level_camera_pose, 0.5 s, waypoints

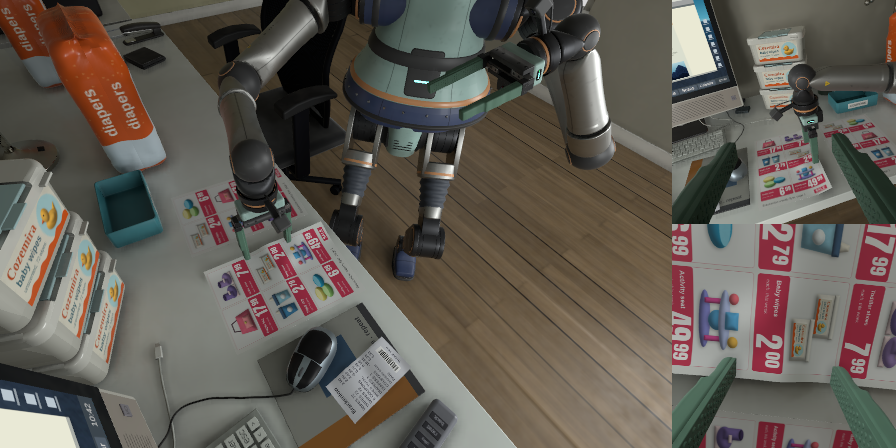R -116 615 445, 0 100 1, -86 0 -50, 80. L 196 313 523, -88 29 -37, -37 7 93, 80. Camera 645, 3 77 63, 100 -4 0
R471654361500600501414500450080 L549578381412529463463507593080

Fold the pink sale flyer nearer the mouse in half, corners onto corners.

R471657361500600500414500450080
